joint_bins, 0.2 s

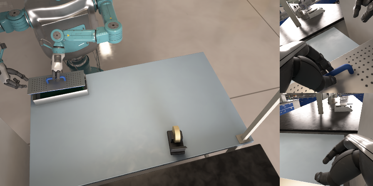R joints 99 96 -77 132 84 -42 73, 478 -290 1021, 20 68 -71, 96 -28 0, 14, tips 15 27 125, 15 67 125, 7 44 74. L joints 102 0 -87 109 45 -86 108, 446 -153 953, 6 -33 -94, -99 13 -11, 6, tips 15 -34 124, 22 -55 125, 4 -54 126. Torso joints 209. Base. Camera 1350 -39 1935, -53 22 -82, 39 92 -1

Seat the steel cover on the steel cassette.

128 128 128 128 128 128 128 36 128 128 128 128 128 128 128 128 128 123 127 121 130 115 126 137 0 128 128 128 128 128 128 128 128 128 128 128 128 128
